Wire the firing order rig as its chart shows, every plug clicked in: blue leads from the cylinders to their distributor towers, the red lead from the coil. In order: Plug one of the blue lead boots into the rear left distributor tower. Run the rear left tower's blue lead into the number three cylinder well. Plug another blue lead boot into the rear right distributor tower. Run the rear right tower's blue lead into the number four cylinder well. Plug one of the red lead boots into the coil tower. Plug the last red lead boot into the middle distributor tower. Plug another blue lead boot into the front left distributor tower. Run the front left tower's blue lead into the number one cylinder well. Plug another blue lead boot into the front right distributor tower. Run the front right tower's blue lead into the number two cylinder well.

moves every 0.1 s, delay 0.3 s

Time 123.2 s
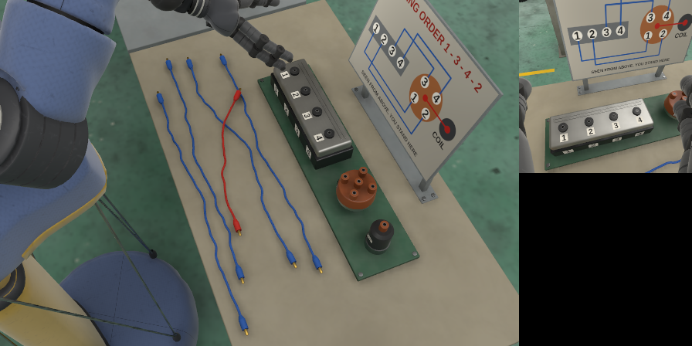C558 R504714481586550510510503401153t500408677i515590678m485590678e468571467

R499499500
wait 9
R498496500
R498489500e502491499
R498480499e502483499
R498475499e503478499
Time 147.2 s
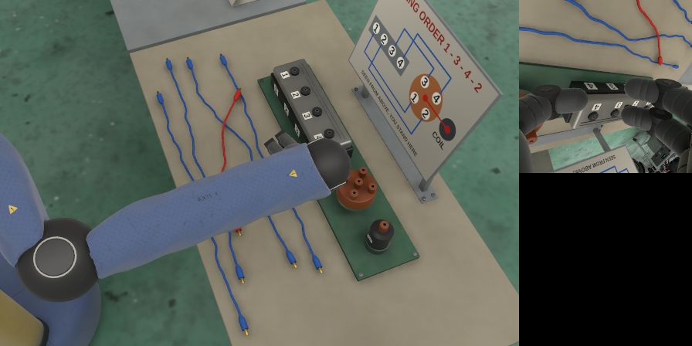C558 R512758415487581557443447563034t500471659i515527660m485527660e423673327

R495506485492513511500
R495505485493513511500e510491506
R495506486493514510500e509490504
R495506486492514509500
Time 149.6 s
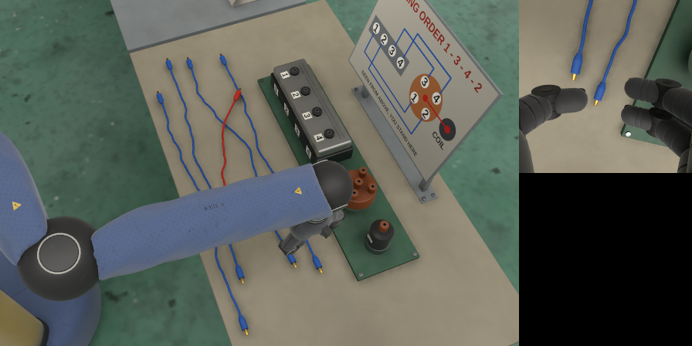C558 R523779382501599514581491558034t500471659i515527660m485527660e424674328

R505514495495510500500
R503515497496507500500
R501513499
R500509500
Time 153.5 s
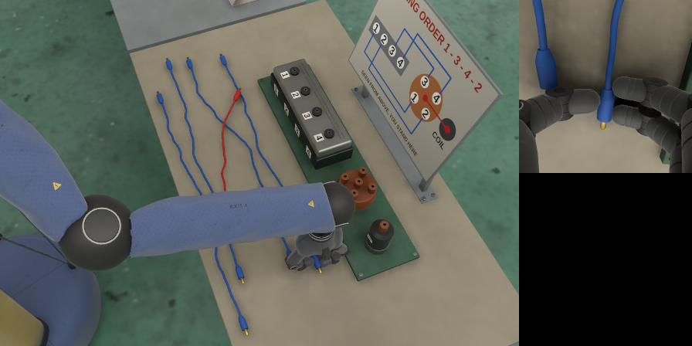C558 R528808378501600500594499535011t500483658i515515660m485517660e431685342

Rt500516491i500489493m500487493
Rt500517490i500487492m500485493
R499494501
R499490502501500500500
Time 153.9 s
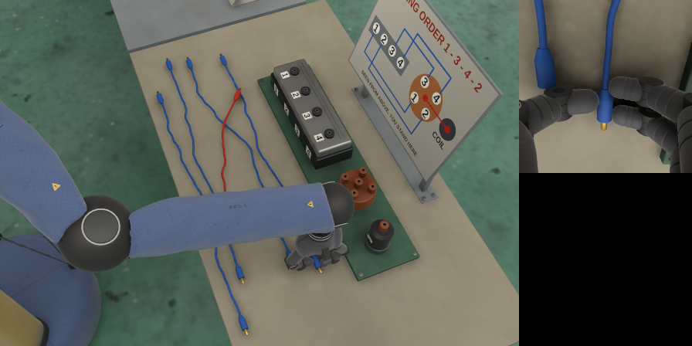C558 R528809378502600500594498535009t500483658i515512660m485517660e431685342

R499485502503501499500i500486492
R499482503505502499500
R501480504509503499500
R503479507514504498500
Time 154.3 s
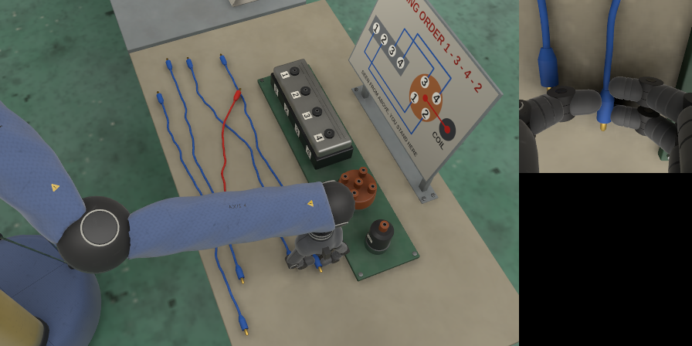C558 R528807378502600500594498535007t500485657i515512660m485516660e430684341

R503480507516505497500e485514493
R504481508518505497500
R504483508519506497500
R504483508519506496500
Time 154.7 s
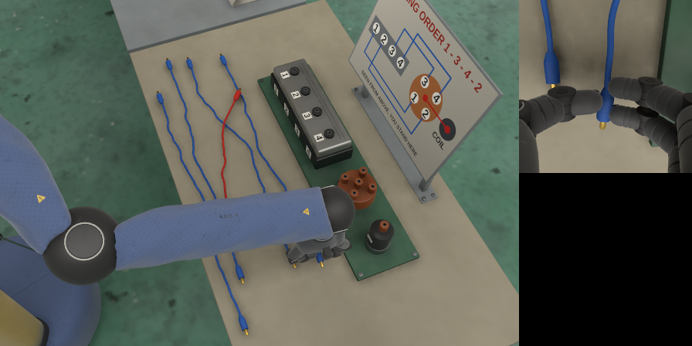C558 R529799380504599514595492530006t500485657i515512660m485515659e426684336

R504483509519506496500t500516491i500486492m500486493
R503484509519506497500
R503484509519506497500
R504484509519506496500
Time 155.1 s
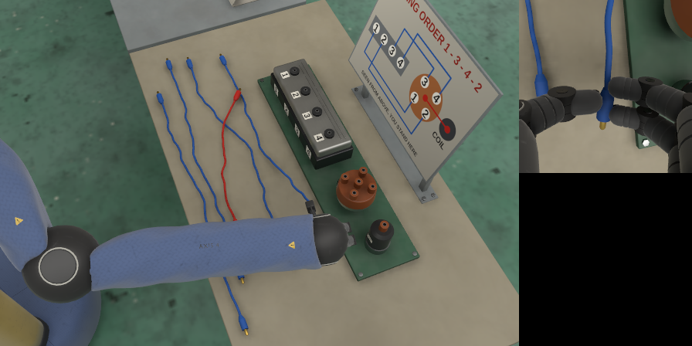C558 R531791384512592538596480518006t500485657i515512660m485515659e417691331

R504483509519506496500
R504483510519506496500
R503484509519506496500
R503484509519505497500
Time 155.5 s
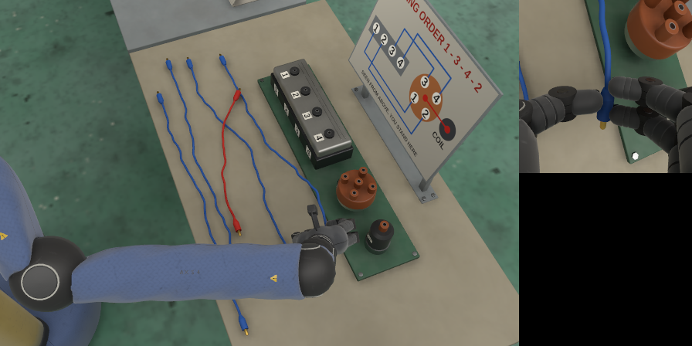C558 R534784388520577560596473503005t500486658i515512660m485515660e409699331

R503484510519506497500i500485491m500485492
R504483511519507496500
R504482512518508497500
R505480513516509498500
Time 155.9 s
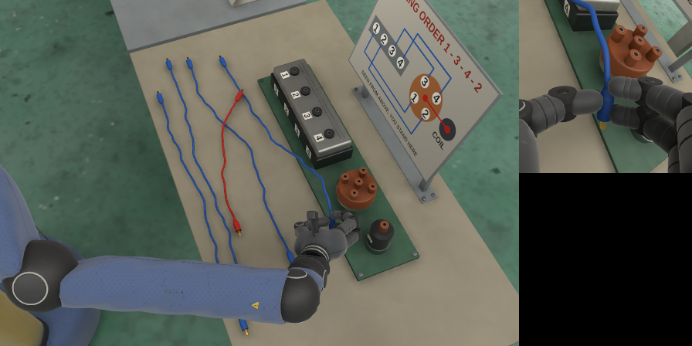C558 R536777392530557577594469486005t500486658i515512660m485515660e403708334

R506477516515511498500
R506476518514513499500
R508478520513515499500
R510482523513516500500e478541545
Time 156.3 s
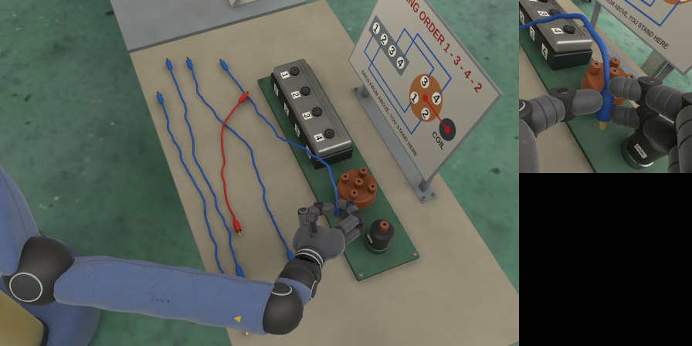C558 R539769397541534584590471467005t500486658i515512660m485515660e396719340

R512487526513516500500e481540553
R513492529512516500500
R514496531512517500500
R515498532512516500500
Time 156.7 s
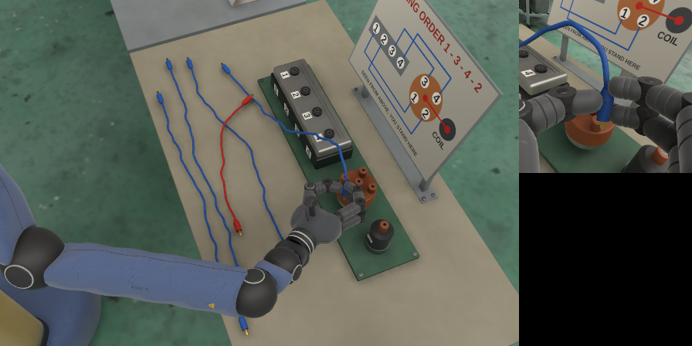C558 R543761404556520580582478448005t500485658i515512660m485515660e385736354

R516500530511514500500
R516503527509512500500
R515507523506509500500
R514508518503506500500
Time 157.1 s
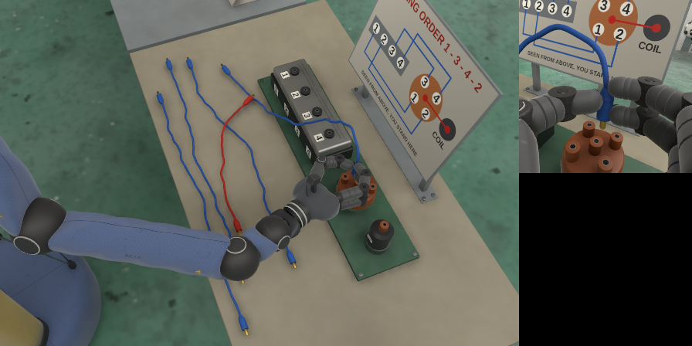C558 R550758416574507567568490427005t500485658i515511660m485515660e378750379

R510507511
R506505506
R502501502501501500500
hold
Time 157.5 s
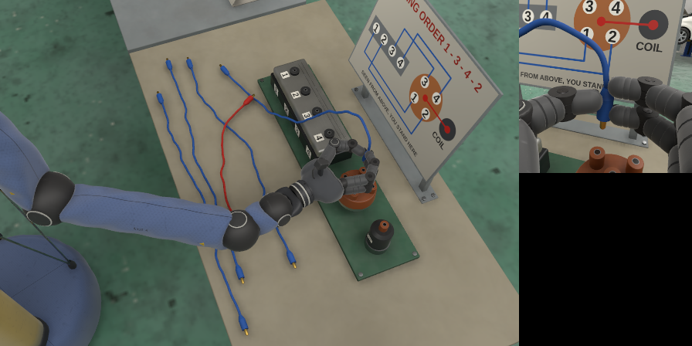C558 R557760426583500556556499417005t500485658i515511660m485515660e378755396

hold
hold
hold
hold
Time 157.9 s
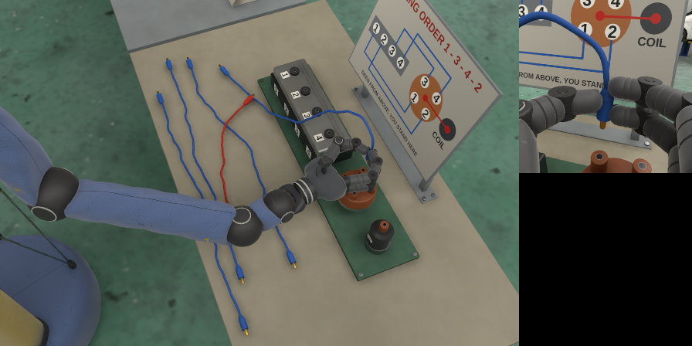C558 R560762429584500555555500416005t500485658i515511660m485515660e379755398

hold
R500498499
hold
hold
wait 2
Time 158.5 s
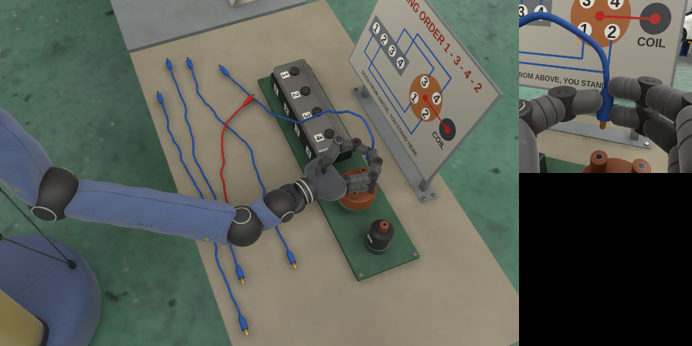C558 R560762429584500554554500416005t500485658i515511660m485515660e379755398

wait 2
R497503500499500500500
R496508500499500499500
R496510500499500499500
R497509500499500499500
R497509500499500499500
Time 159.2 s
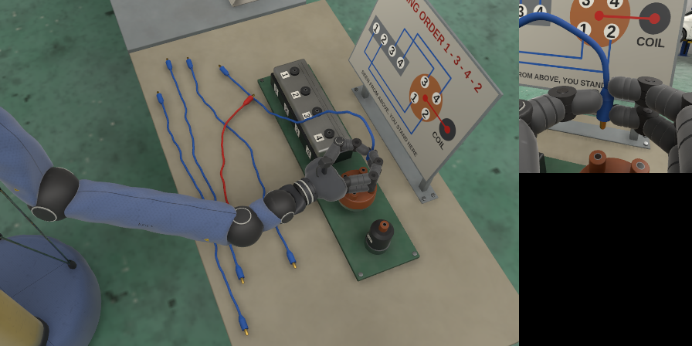C558 R560763428584500554554499416005t500485658i515511660m485515660e379755397

R496509500499500499500
R496509501499500498500
R497509501
R500507502
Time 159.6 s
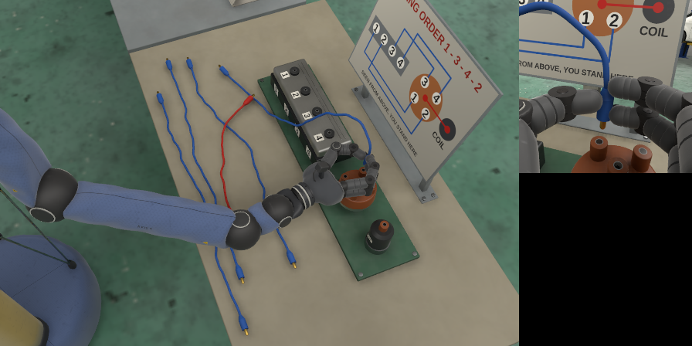C558 R559768428584500554554497416005t500485658i515511660m485515660e379755397

R503505503499500500500
R502503503
R500502501
R500504500
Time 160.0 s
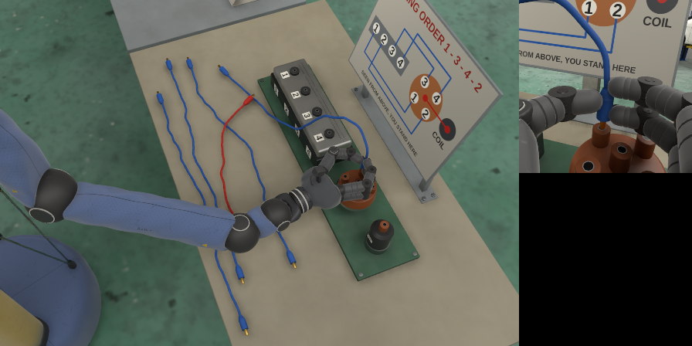C558 R558772428584498554554496416005t500485658i515511660m485515660e379755397

R500506500
R499505500
hold
hold
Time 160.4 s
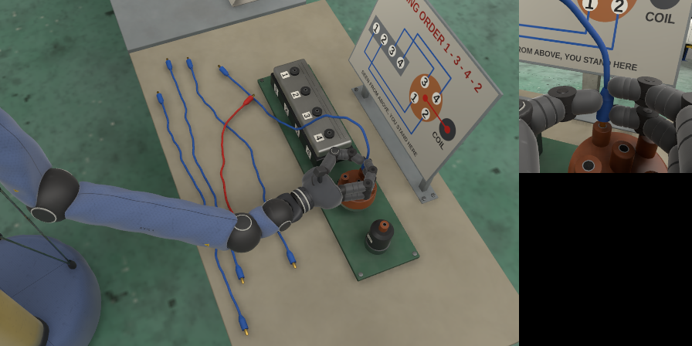C558 R559774429584499554554495416005t500485658i515511661m485515659e380754397

Rt500517489i500485491m500485493
Rt500512492i500490493m500489495
Rt500503497i500499497m500497498
Rt500497500i500505499m500502500
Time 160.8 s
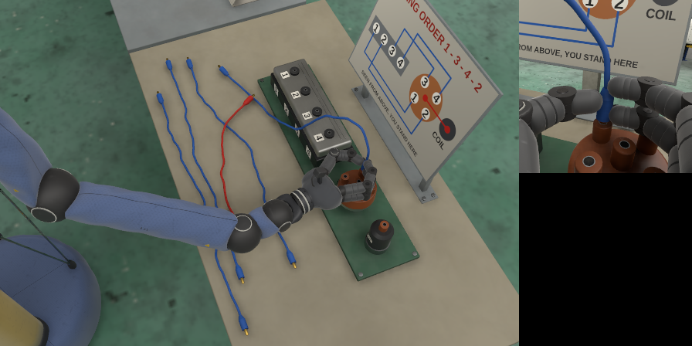C558 R559775429584499554554495416005t500485658i515511661m485515659e380754397

Rt500496501i500506500m500503501
Rt500496501i500506500
R500497501501500500500t500497501i500503500
R499492499502500502500t500499500i500501500m500501501
R499489498503500503500
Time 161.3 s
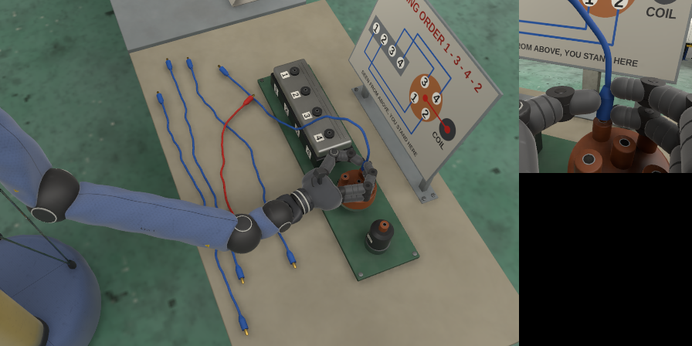C558 R559775429584499554554495416009t500484658i515514659m485516659e380754397

R499492499503500502500i500499500
Rt500501500
R499498500m500499499
Rt500504500i500496500m500495499
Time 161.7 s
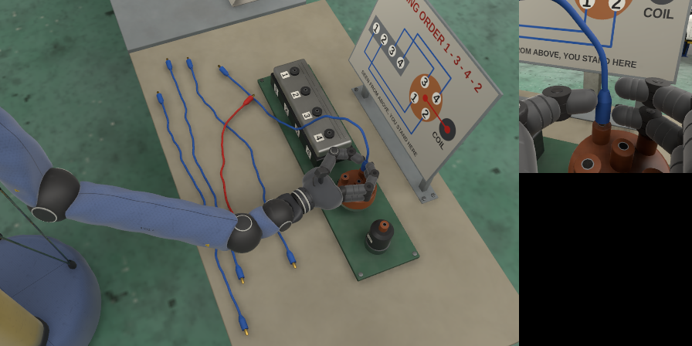C558 R559774429584500554554499416015t500481659i515518660m485518661e379755397

Rt500505500i500495500m500494499
Rt500499500m500495500
Rt500498500i500495501m500501500
Ri500495500
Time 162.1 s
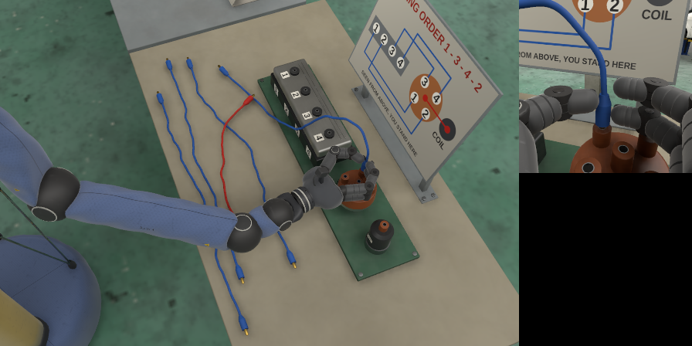C558 R559773429584500554554500416012t500482659i515516660m485517660e379755397

Ri500495500m500501499
Rt500504498i500498498m500496498
Rt500511494i500494496m500490496
Rt500516490i500490493m500486493
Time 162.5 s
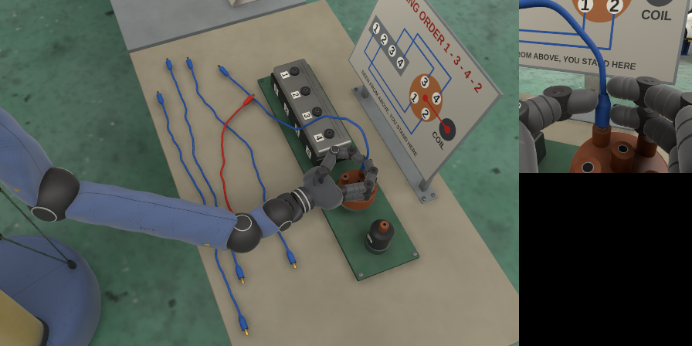C558 R559773429584500554554500416009t500481659i515510660m485516660e379755397

Rt500515492
R499499500m500486494
R499501500i500492496m500487495
R499503500t500510494i500494497m500490496
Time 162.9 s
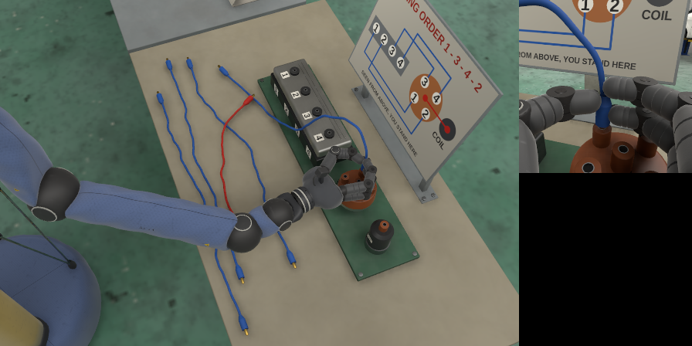C558 R559773429584500554554500416004t500484658i515507658m485514659e379755397

R500506500t500512493i500493496m500488495
R500508500t500514492i500491495m500487494
R499510501t500516490i500490494m500486493
R499511501t500517489i500489493m500484492
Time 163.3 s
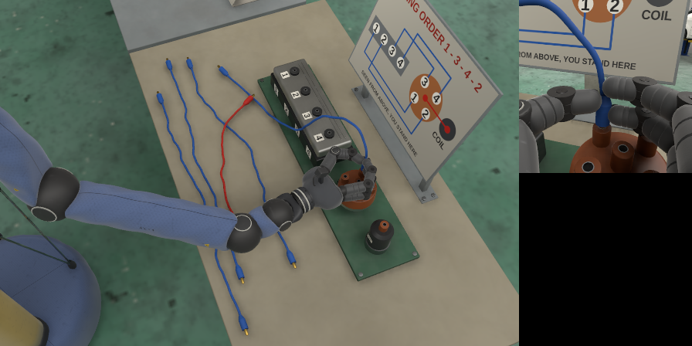C558 R559773429584500554554500416003t500485658i515507659m485514660e380754397

Rt500518489i500489493
R499506500
R499502500
R499498500
